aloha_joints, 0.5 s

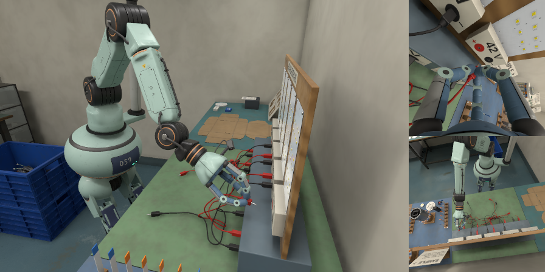R joints 14 38 105 -33 -34 80, 674 -94 178, 86 9 -50, 34 -83 44, 2, tips 0 -11 145, 2 1 141, -11 8 146. Torso joints 283. Base. Camera 860 -543 556, -52 75 -40, 82 57 -1
[0.237, 0.662, 1.838, -0.579, -0.588, 1.388, 0.02, 0.000, -0.011, 0.145, 0.002, 0.001, 0.141, -0.011, 0.008, 0.146, 0.283, 0.000, 0.000, 0.000]

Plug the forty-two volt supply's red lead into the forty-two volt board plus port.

[0.317, 0.754, 1.661, -1.098, -0.710, 1.683, 0.10, -0.001, 0.012, 0.130, -0.009, -0.005, 0.133, 0.015, -0.016, 0.121, 0.283, 0.000, 0.000, 0.000]
